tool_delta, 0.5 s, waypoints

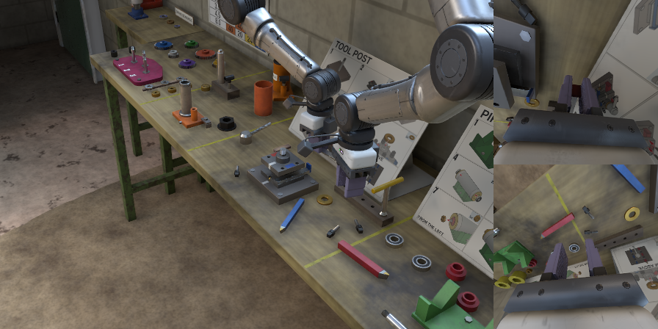R 209 657 922, 0 100 -1, -26 1 97, 32. L 186 754 1245, 3 100 1, 78 -3 62, 15. Base. Camera 818, 0 55 84, 100 1 0

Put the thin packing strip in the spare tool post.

R480437538499500563501 L530436439500501438485 B500500500
